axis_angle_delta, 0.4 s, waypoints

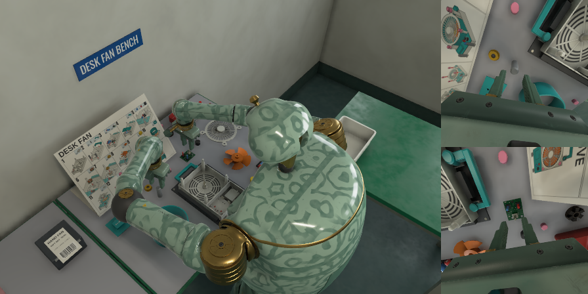R 603 -169 69, 0 -2 -100, 100 2 0, 30. L 546 62 90, 0 0 -100, -96 -26 0, 36. Base. Camera -158 519 1231, 42 -50 -76, -77 -64 0

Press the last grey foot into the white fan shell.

right position: 0.0 0.0 0.0
left position: 0.0 -0.2 -4.2; rotation: 0.17 0.98 0.04 0.2
base: 0.0 0.0 0.0
